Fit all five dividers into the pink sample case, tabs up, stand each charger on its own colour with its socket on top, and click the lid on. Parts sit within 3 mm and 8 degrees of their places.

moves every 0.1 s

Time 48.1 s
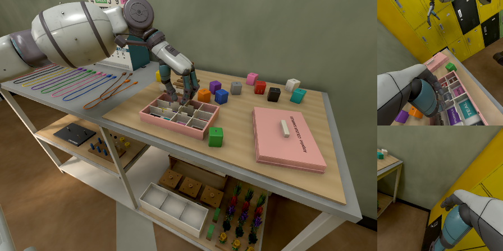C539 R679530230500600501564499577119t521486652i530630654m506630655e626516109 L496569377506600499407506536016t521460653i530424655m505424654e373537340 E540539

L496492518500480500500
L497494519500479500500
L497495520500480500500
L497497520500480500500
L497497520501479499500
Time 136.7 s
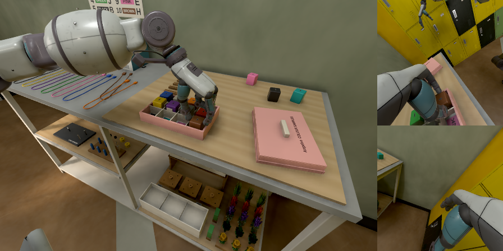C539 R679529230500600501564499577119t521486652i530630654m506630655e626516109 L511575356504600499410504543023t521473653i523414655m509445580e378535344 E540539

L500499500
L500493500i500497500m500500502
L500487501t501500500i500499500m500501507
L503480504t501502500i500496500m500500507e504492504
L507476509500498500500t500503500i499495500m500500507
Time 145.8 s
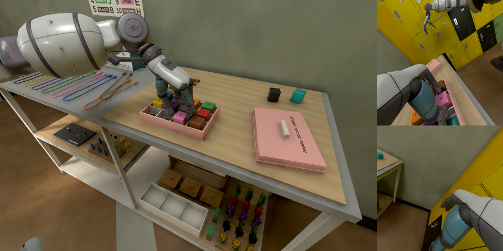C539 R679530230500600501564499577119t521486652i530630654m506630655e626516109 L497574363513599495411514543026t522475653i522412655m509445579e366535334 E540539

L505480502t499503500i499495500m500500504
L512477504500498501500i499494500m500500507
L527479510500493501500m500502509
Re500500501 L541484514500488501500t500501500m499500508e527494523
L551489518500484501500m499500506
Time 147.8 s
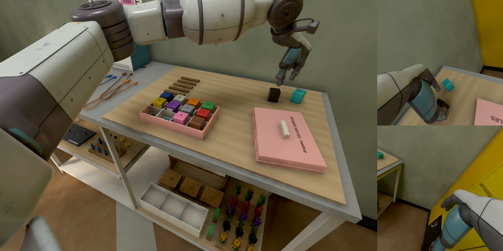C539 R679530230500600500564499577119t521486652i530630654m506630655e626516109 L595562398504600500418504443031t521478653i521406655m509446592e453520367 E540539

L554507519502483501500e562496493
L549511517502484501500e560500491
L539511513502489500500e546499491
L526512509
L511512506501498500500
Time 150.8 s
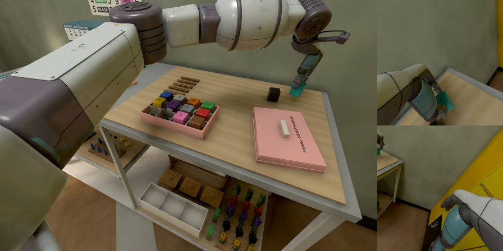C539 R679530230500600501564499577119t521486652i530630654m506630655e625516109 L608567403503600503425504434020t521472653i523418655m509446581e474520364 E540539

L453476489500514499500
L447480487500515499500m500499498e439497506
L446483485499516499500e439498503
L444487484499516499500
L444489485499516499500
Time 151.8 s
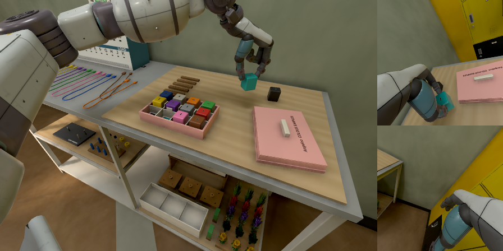C539 R679529230500600501564499577119t521486652i530630654m506630655e626516109 L552554388509600501402509482020t521472653i523418655m509445579e415524362 E540539

L443496485498516499500
L443499485499516500500
L443500485499516500500
L443501484499516500500
L443501484499516500500
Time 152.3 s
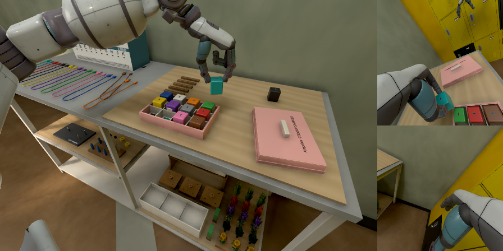C539 R679529230500600501564499577119t521486652i530630654m506630655e626516109 L524553380511599499401511509020t521472653i523418655m509445579e391529352 E540539

L443502485499516500500
L443504485498516500500
L443506485498516500500
L445508485499515500500
L448510486499515500500
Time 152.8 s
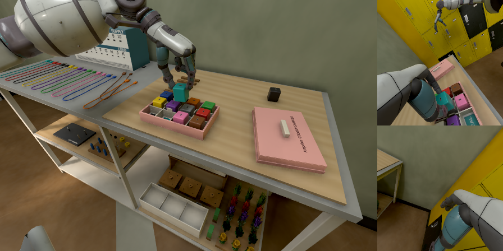C539 R679529230500600501564499577119t521486652i530630654m506630655e626516109 L495556372512599497407512535020t521472653i523418655m509445579e371533338 E540539

L457512488499512500500
L470515492
L483516496499503501500
L493513498
L499509499
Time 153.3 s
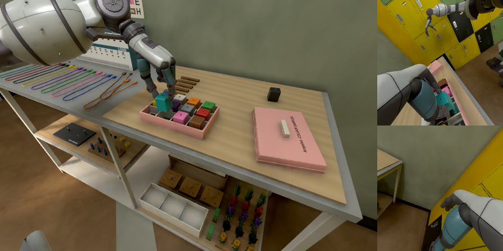C539 R679529230500600501564499577119t521486652i530630654m506630655e626516109 L484563369512599495411513543020t521472653i523418655m509445579e363534330 E540539

L500505500
hold
hold
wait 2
L500503500
L499508500500499500500
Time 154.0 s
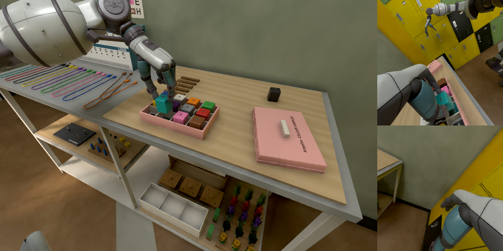C539 R679529230500600501564499577119t521486652i530630654m506630655e626516109 L484564369512599495411513543020t521472653i523418655m509445579e362534330 E540539

L499515500
L500520500
L500523500
L500521500500500499500t501490498i501508498m500499500
L500514500t500497499i500503499m500499500
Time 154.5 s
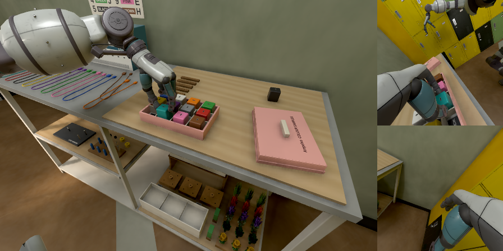C539 R679529230500600501564499577119t521486652i530630654m506630655e626516109 L484574369512599495410513543020t521472653i523418655m509445579e361535328 E540539

L500506500t500501500i500499500m500501500
Lm500501500
Lt500501500
Lt500501500i500499500
Lt500503500i499497500
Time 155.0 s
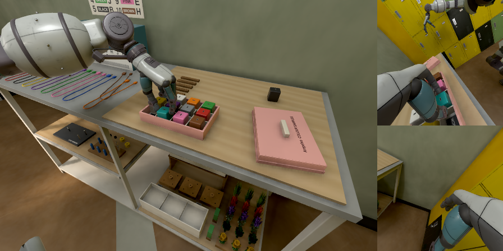C539 R679529230500600501564499577119t521486652i530630654m506630655e626516109 L484575369512599495411513543024t521474653i523415655m509445579e361535328 E540539

Lt500503500
Li500498500
Lt500499500
hold
L500499500i500501500
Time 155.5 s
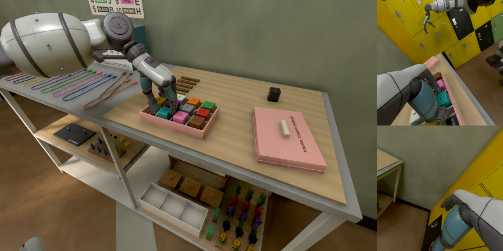C539 R679529230500600501564499577119t521486652i530630654m506630655e626516109 L484575369512599495411513543026t521475653i522412655m509445579e361535328 E540539

L500494500t500499500
L501487500t501500500i500499500
L505479502t500503500i499494499m500501506
L512475504i499493499m500502509
L527478510500499501500m500500510
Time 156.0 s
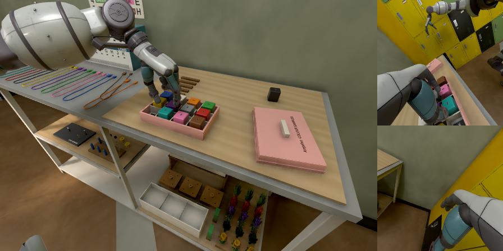C539 R679529230500600501564499577119t521486652i530630654m506630655e626516109 L487566370513599495410513542030t521477653i522407654m509447586e363534331 E540539

Re500500501 L541483515500498502500m500499507e533496532
L551489519500498502500m499499505
L557489521501498501500
L560492521501498501500
L557496520501497501500i500501500
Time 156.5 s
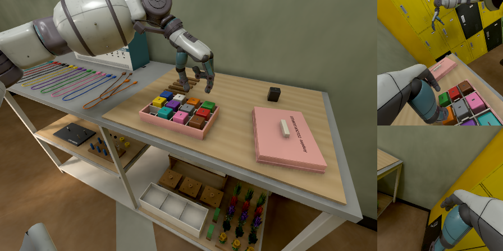C539 R679529230500600500564499577119t521486652i530630654m506630655e625515109 L513561379509599495409511539032t521478653i521406654m508446592e384532348 E540539

L556497520502497501500
L556497520502497501500e550493525
L556498520e550492522
L557499520501498501500e553493520
L557502520501497501500e555496518
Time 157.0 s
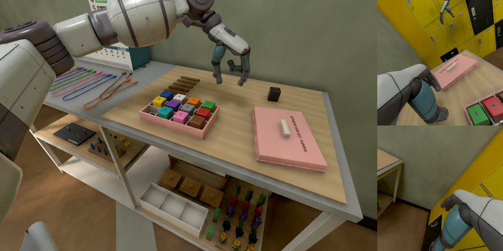C539 R679529230500600500564499577119t521486652i530630654m506630655e626515109 L542560390507600496407508536031t521478653i522406654m508446592e411529361 E540539

L557501521502497501500e556495515
L556502521502497501500e554494511
L556502520502497500500e556493509
L556504520502497500500
L556506520502498501500
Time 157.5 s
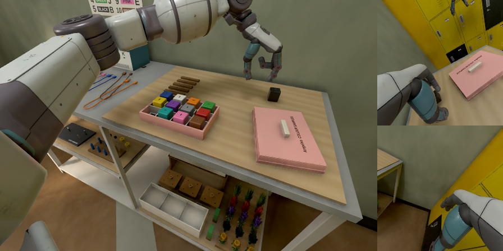C539 R679529230500600500564499577119t521486652i530630654m506630655e626515109 L571561400505600497405506532031t521478653i522406654m508446592e441526367 E540539

L554508520501498501500
L550510518501498501500e557499497
L538513514502498500500e543500497
L526513509
L512513506
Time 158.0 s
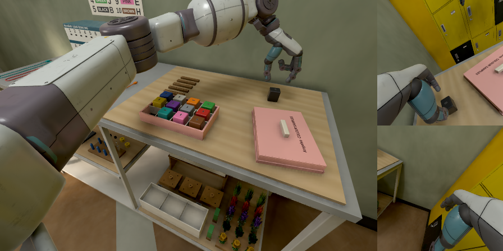C539 R679530230500600500564499577119t521486652i530630654m506630655e626516109 L591566407503600498405504529031t521478653i522406654m508446592e467527366 E540539

L504511503
L499507501
hold
hold
hold
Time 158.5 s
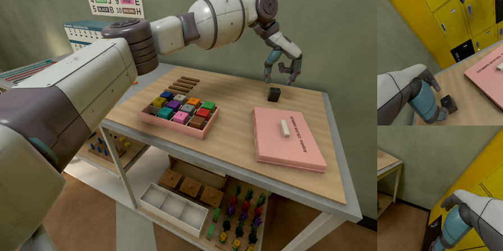C539 R679529230500600501564499577119t521486652i530630654m506630655e626516109 L591568407504600499404504529031t521478653i522406654m508446592e468528366 E540539

L500504500
L500509500
L500514500
L500516500500499500500t500498500
L500515500t500495500i500504500
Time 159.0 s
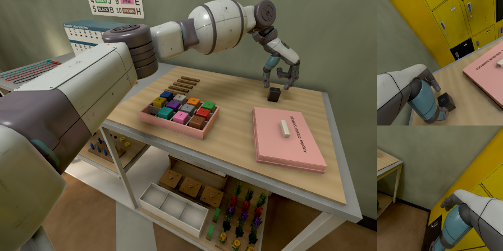C539 R679529230500600501564499577119t521486652i530630654m506630655e626516109 L591574407504600499404504529030t521477653i522406654m508446592e467531366 E540539

L500512500
L500508500t500496500i500504500
L500505500t500496500i500504500e499498500
Lt500496500e500497500
Lt500496500i500504500
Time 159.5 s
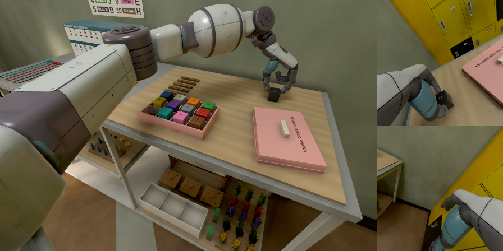C539 R679529230500600501564499577119t521486652i530630654m506630655e626516109 L591577408504600499404504529021t521470653i522412654m508446592e466532367 E540539

Lt500496500i500504500
Lt500501500i500499500
L500499500t500496499i500503499m500500499
L500494500t501492498i501508498m501500496
L498487499t501489497i502511498
L491479497500501500500m500500496
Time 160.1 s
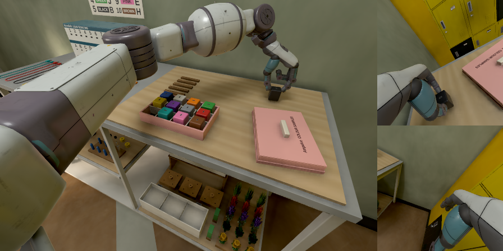C539 R679530230500600501564499577119t521486652i530630654m506630655e626516109 L591575407504600499404504528018t522468653i523413654m509446589e466531366 E540539

L481474495m500500496
L467474492499501499500i501510498m500500496e464490503
L456477489499501499500m500500496e453492503
L449482487499502499500m500500496e447494501
L446483486499503499500e445496498
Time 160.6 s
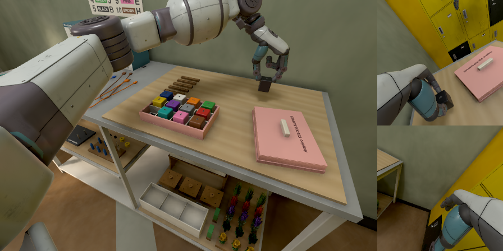C539 R679529230500600501564499577119t521486652i530630654m506630655e626516109 L574563403505600499405505531018t522468652i523414654m509446583e447527367 E540539

L444487486m500500497e445501496
L444490485498502499500e444503493
L444493485498502499500m500499498e446504491
L443493486499503499500e447501488
L443494485499503500500
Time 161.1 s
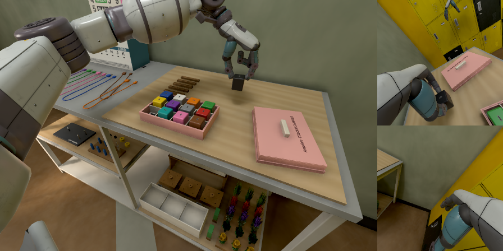C539 R679529230500600501564499577119t521486652i530630654m506630655e626516109 L545558395507600499406507534018t522468652i523414654m509445579e418528363 E540539

L443494485498502500500
L443498485498502500500
L443498485498503499500
L443499485
L443499485498502500500
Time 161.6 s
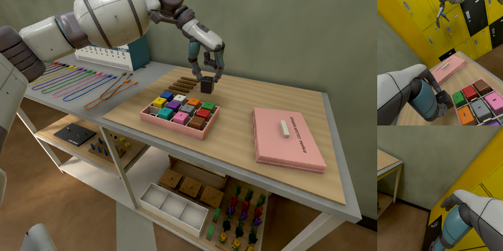C539 R679530230500600501564499577119t521486652i530630654m506630655e626517109 L516557388509600498408509538018t522468652i523414654m509445579e392531353 E540539

L443500485499503500500
L443502485499503499500
L443503485498502499500
L444504485498502500500
L446505486499503500500
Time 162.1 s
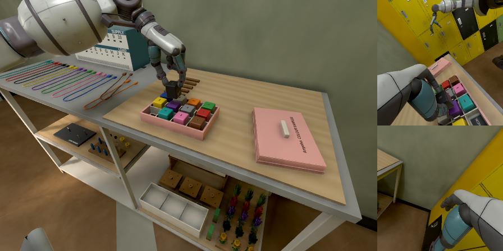C539 R679530230500600501564499577119t521486652i530630654m506630655e626517109 L488557380511599496409511541018t522468652i523414654m509445579e370534337 E540539

L451507487
L462510491498501500500e475504475
L474512494498501500500e483505483
L487512498e491504491
L496510499e496501497
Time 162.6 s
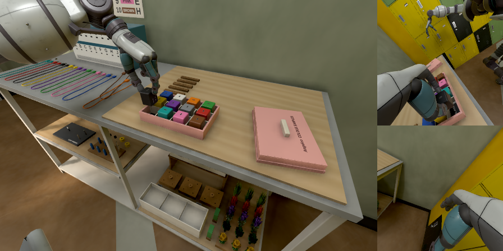C539 R679529230500600501564499577119t521486652i530630654m506630655e626516109 L470561375512599495411513543018t522468652i523414654m509445579e358534325 E540539

L500507500e500500501
Le500500500
L500501500
hold
hold
hold
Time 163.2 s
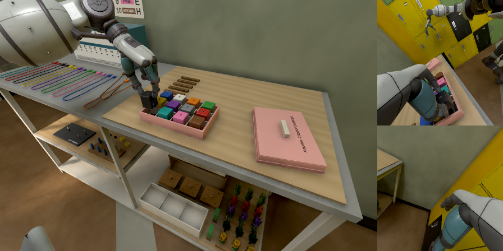C539 R679529230500600501564499577119t521486652i530630654m506630655e626516109 L470564375511599495411513543018t522468652i523414654m509445579e358534325 E540539

L500503500
L500507501500500499500
L500515501
L500521500
L500524500
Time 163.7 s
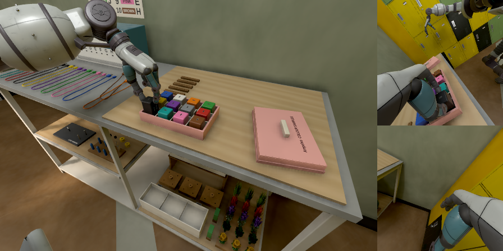C539 R679529230500600501564499577119t521486652i530630654m506630655e626516109 L470570375512599495411513543018t522468652i523414654m509445579e357535324 E540539

L500521500t501493499i501508499
L500514500t500498500i500503500
L500506500t500501500i500499500
hold
hold
hold
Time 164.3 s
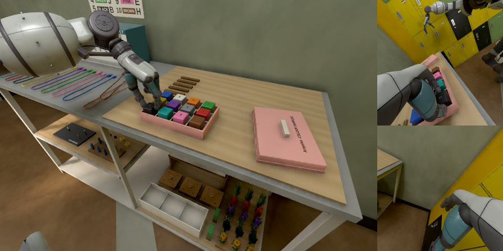C539 R679529230500600501564499577119t521486652i530630654m506630655e626516109 L470575376512599495411513543021t521470653i523412654m509445579e357535323 E540539

hold
L500495500
L500489500
L500484500
L500483500t500502500m500501505
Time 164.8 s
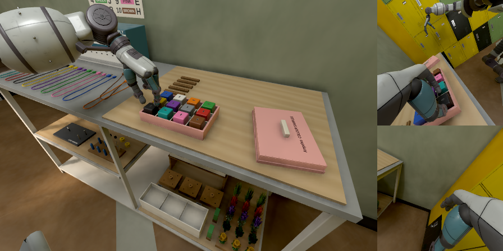C539 R679529230500600501564499577119t521486652i530630654m506630655e626516109 L470571376512599495411513543021t521469653i523412654m509445579e357535324 E540539

L500486500m500501508
L500490500t500503500i500499500m500501509
L500495500t500502501m500500507
Lm500499505
hold
